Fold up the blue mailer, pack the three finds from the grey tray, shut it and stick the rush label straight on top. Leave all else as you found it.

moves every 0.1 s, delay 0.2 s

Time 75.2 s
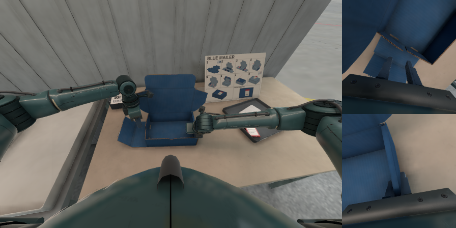C546 R531629342499589547600499504009e599554300 L458611340504600498541496409030e396549296 E500547

L472498499497465497500
L472498499496465496500
L472498500497466496500
L471499500497466497500
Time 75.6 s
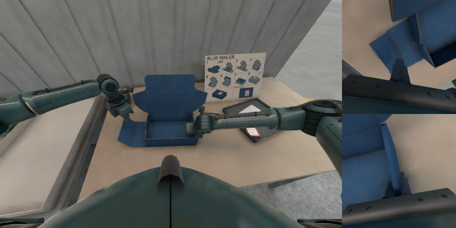C546 R531629342499589547600499504009e599554300 L446609338510599497582490443000e387548288 E500547

L470508500497469497500
L472519501497474497500
L480533501498485497500
L490543501499495497500e500511496
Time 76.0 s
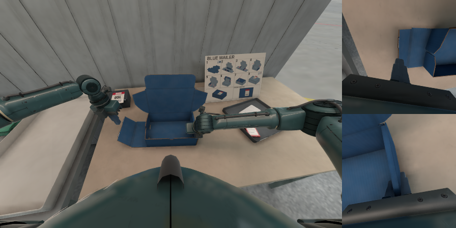C546 R531629342499589547600499504009e599554300 L433609338517599500598484490000e379548279 E500547

L500545501500500497500e504512502
L509539501501501497500
L518518501500501494500
L524497502500500491500
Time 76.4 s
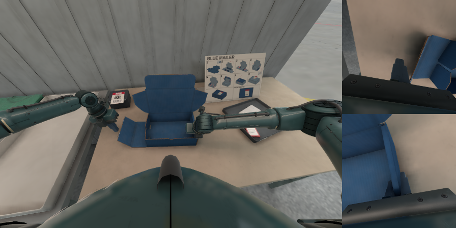C546 R531629342499589547600499504009e599554300 L428626338521598501598479504000e379552276 E500547

L526489503501500490500
L524489502500500491516
L520485502500500494500
L518480502500500497500
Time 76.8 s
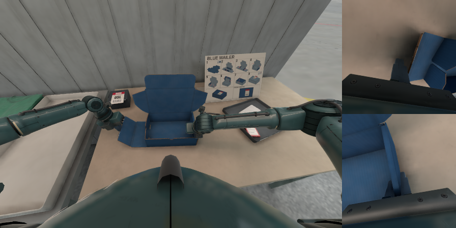C546 R531629342499589547600499504009e599554300 L438628338532595502595467503000e380555277 E500547

L517480502500500497500
L519483501500500497520
L521486501
L522488502500500499530
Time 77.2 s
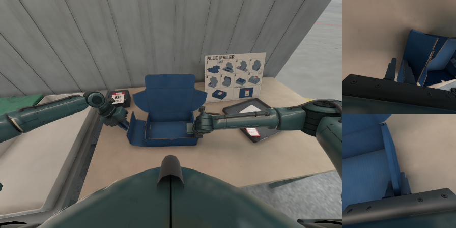C546 R531629342499589547600499504009e599554300 L445620338539592502592461503016e381554279 E500547

L521491502500500501500
L519492502502499503529
L520494502504498503500e506495509
L522497502506498502515
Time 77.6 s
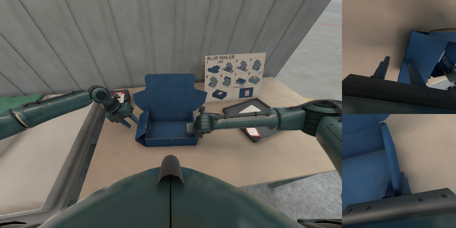C546 R531629342499589547600499504009e599554300 L454613339539592503592460504052e383554282 E500547

L525501502507498500500
L527505502507497499500
L526509502507497501500
L521513502508497505490
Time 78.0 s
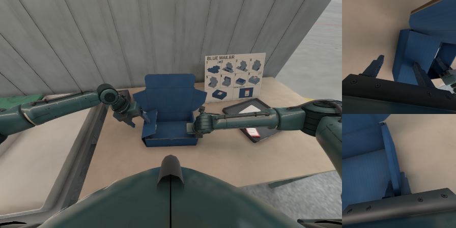C546 R531629342499589547600499504009e599554300 L464612339537592512593463503076e386553286 E500547

L511517501510497510500
L500519501511497514482
L493520501512497516500
L491519502512497517460
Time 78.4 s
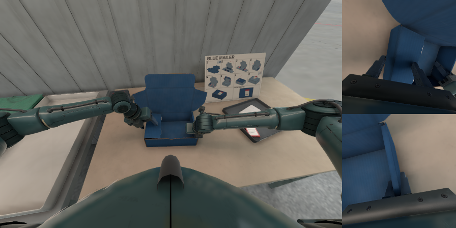C546 R531629342499589547600499504009e599554300 L473616339529592525595469503066e391556290 E500547

L493517502511498516460
L493515502510499515463e514505509
L496509502505499509500
L496506502501499504500
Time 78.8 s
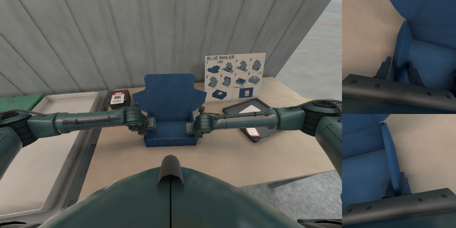C546 R530629342498589546600500504009e599554300 L470624339506590543600492503037e397560294 E500547

hold
hold
hold
hold
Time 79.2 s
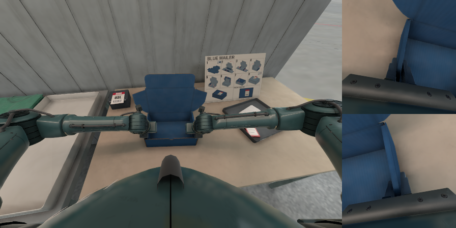C546 R531629343499589546600499504009e599554300 L469625339498588548600500504012e400561295 E500547

L501503502499501500496
L501504502
L502509502
L502514502
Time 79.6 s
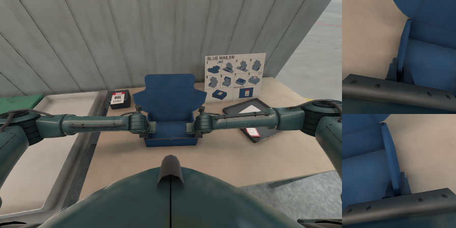C546 R531629342499589546600499504009e599554300 L469625339498588548600500504011e399561295 E500547

L502518502
L502522501
L502524501
L503525500497501500503
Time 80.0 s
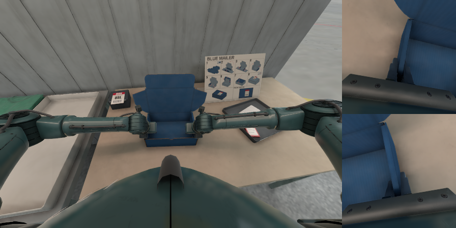C546 R531629343499589546600499504009e599554301 L469626340498587549600500504009e399561295 E500547

L503524500497501500497
L502522501498501500496
L502522501
hold
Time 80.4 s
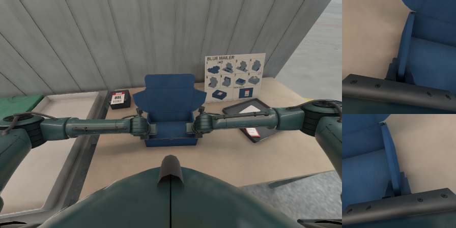C546 R531629343499589546600499504009e599554300 L469630340498588548600500504011e400563295 E500547

hold
L502522501499501500497
hold
hold
L502524501
L502525501
L502526501
hold
hold
L502526501499501500495
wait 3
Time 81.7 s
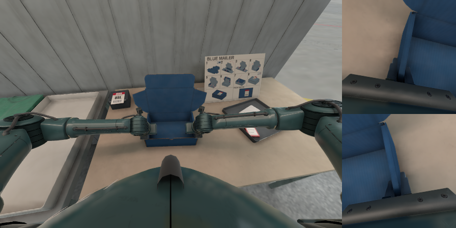C546 R531629343499589546600499504009e599554301 L469630340498588548600500505010e400563295 E500547

hold
hold
L503526501499501500510
L503526501499501500504
L502524502
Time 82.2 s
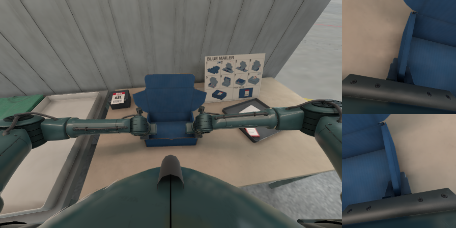C546 R531629343499589546600499504009e599554301 L469630340497588547600500505009e400563295 E500547

L501523503502500501500
L501522503503500501495
hold
hold
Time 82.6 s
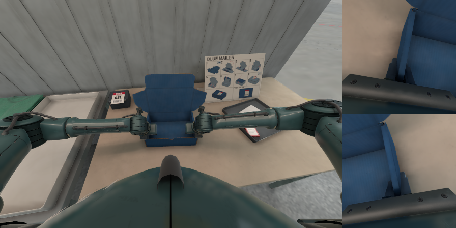C546 R531629343499589546600499504009e599554301 L469630339499589545600499504011e400563295 E500547

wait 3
R499509502501500501509 L502517503503501500509
R498506502 L502511502
R498503502 L501505502
R498501502501500500506 L501501502504499500506
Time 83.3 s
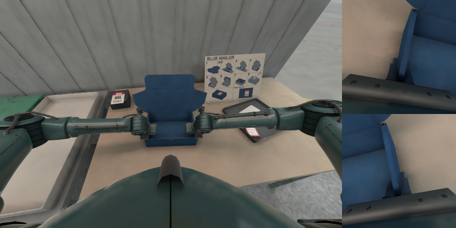C546 R531629343499589546600500504009e599554300 L469630339498590544600500505014e400563295 E500547

L500500502
R498499502501500500506 L500499501502500501506
R499490502499500500500 L500490501500500501500e501491504
R500477502497500500500 L501477501498500500500
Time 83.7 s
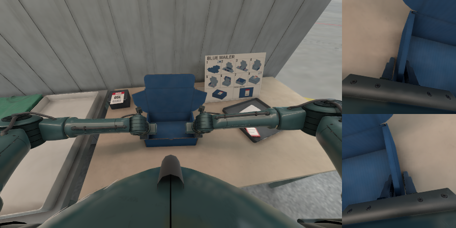C546 R530628342498589546600500505024e599554299 L469629338498589546600499505024e399563294 E500547

R501465501495500499500e503477503 L500464501496500500500
R501458500494500499530e503472503 L499458500494500500530
R502459499491500499500 L498459499490500499500
R503464498487500499500 L497464497487500499500
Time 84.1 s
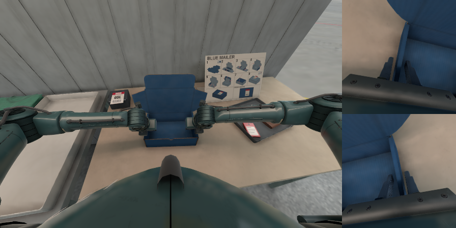C546 R530616342498591541600500505034e600545300 L469617338498591542600500504035e398555296 E500547

R504473496484500499500 L496473496485500500500
R504481496485500500500 L496482495485500500500
R503491497490500500500 L498491496490500500500
R501498499
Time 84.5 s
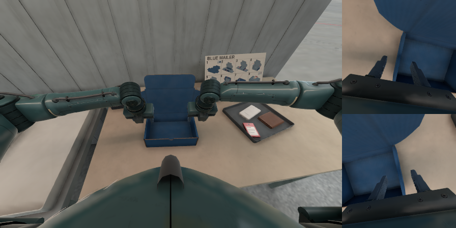C546 R531603341499597526600500505060e601539301 L468604337499597526600500504060e398549297 E500547

hold
L500501501
hold
hold
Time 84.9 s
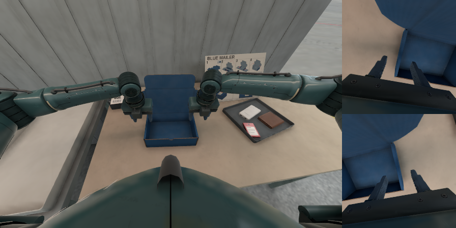C546 R532600340499599517600500505060e600537301 L467601336499598517600500504060e399548298 E500547

R501501499 L501501499
L501501498
hold
hold
L500500500
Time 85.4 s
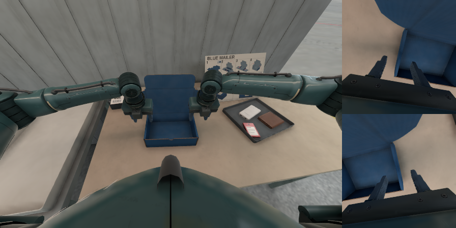C546 R532601340499599517600500505060e600537301 L467601336499598518600500504060e399548298 E500547

hold
B500498501
B499493504
B497485509
R501500499 B496478513
B496472516
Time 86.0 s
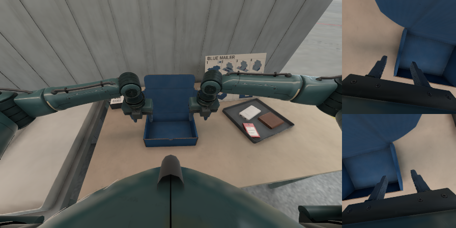C546 R532601340499599517600500505060e600538301 L468601336499598518600500504060e398548298 E500547

B496469518
B496468518
B496470517
B496474515
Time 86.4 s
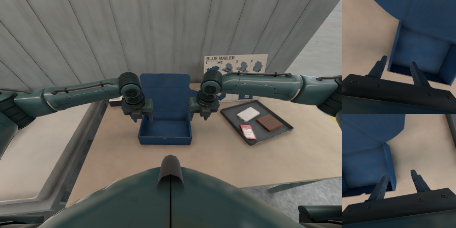C546 R532601340499599517600500505060e599537300 L467601336499598518600500504060e397548299 E500547

B497481512
B498488508
hold
hold
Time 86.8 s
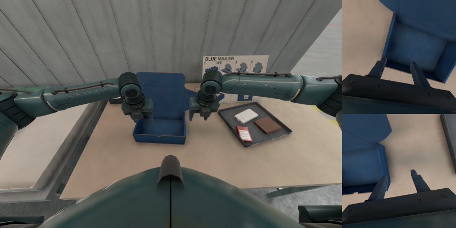C546 R532601340499599517600500505060e600538301 L467601336499598518600501504060e398548298 E500547

hold
hold
hold
E498501
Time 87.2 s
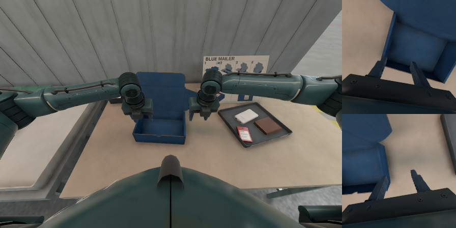C546 R532601340499599517600500505060e601538301 L467601336499598518600500504060e399548298 E500547

E482502
E453505
E424508
E407510
E412510
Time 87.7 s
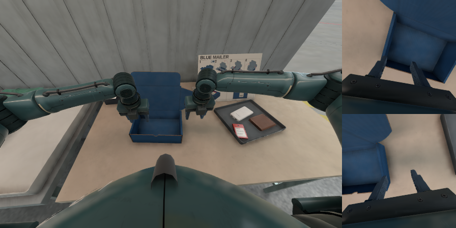C547 R524600342498599517599500512060e595537308 L460601333498598517599500511060e394547291 E496547

E437507
hold
hold
hold
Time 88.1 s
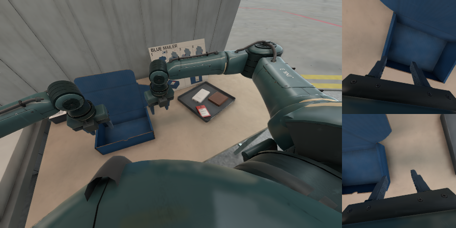C549 R483600344492599515589500546060e561537337 L426601313492598515589500546060e380547249 E475550

hold
hold
hold
R516501511499507500460
R532502522498514500500
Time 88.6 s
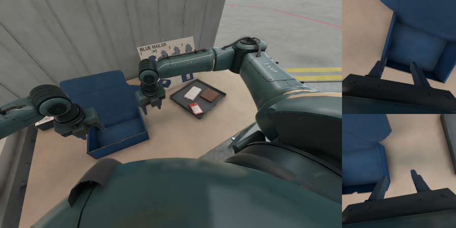C550 R477600343491599515586500551060e556537340 L422600309491598515586500550060e379547244 E472550

R540503527498516500500
R541503527498516500500
R541503527497517500500e531498491
R541503527497518500500
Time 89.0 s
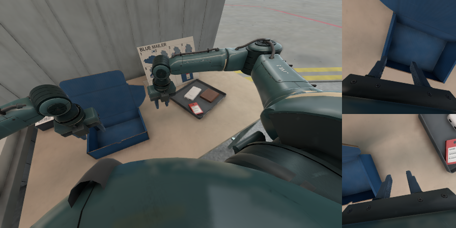C550 R491600352494599514594501533033e566537338 L422600309491598515586500550060e379547243 E472550

R541502528498518500500
R542502528498517500500
R542503528498517500500
R541503527498517500500
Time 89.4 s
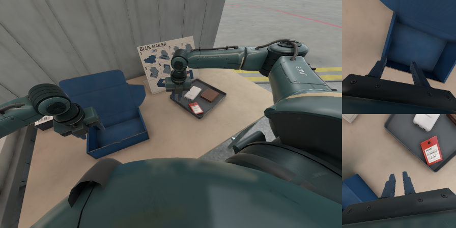C550 R509601364497599511600503507020e579537334 L422600309491598515586500550060e379546244 E472550

R541503527498517500500e516498491
R541503528498517500500e512497493
R541503528498518500500
R541503528497518500500
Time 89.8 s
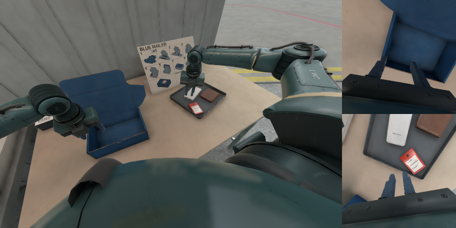C550 R527603376498600508598503481020e588537330 L422600309491598515586500550060e379547244 E472550

R541502528497517500500
R540502528498517500500
R540503527498517500500
R539503527498517500500
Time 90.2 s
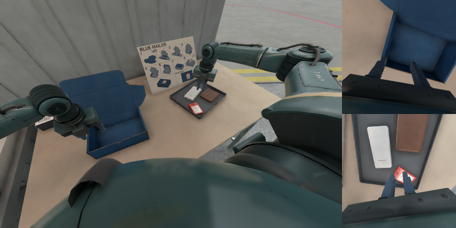C550 R546604389499600504589502455020e591538328 L422600309491598515586500550060e379547244 E472550

R538503526498516499500e489500506
R535503523498515499500e485500509
R521501515500509500500
hold
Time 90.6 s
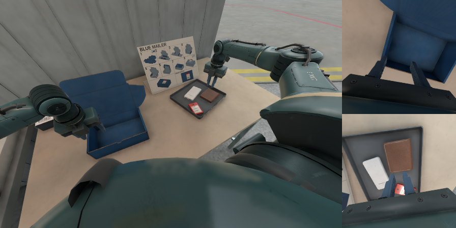C550 R563605400500600500576500434020e588539330 L422600309491598515586500550060e379547243 E472550

hold
hold
hold
hold
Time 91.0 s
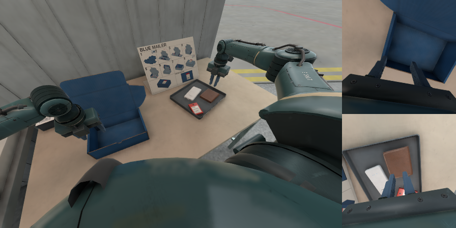C550 R566606403500600500572500431020e585540331 L422601309491598515586500550060e379547244 E472550

R500499501
hold
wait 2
R500503500500500500540 L490500497500501498500
R500506500500500500540 L480500493500502497500
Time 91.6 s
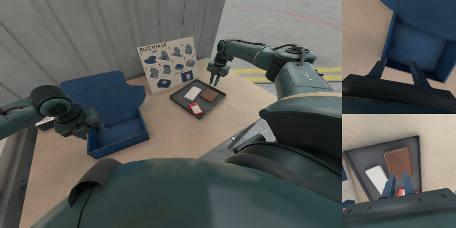C550 R566605403500600500572500431020e585540331 L422601309491598515586500550060e379547244 E472550

R500508499500500500540 L473500490500502496500
R501510499500499500540 L472500489500502495500
R501511500500499500540 L470500490500503494500
R501511500500500500540 L470501490501503494500
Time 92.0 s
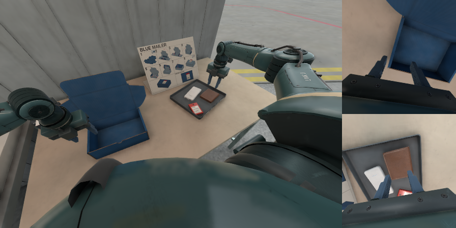C550 R566608403500600500572500431048e585540331 L413601306496599515588496548060e376547236 E472550

R501510500500500500540 L470501489501503495500
R501510500500500500537 L470500489500503495500
R501510500 L470500489500503495500
R500510500500499500500 L469500490500502495500
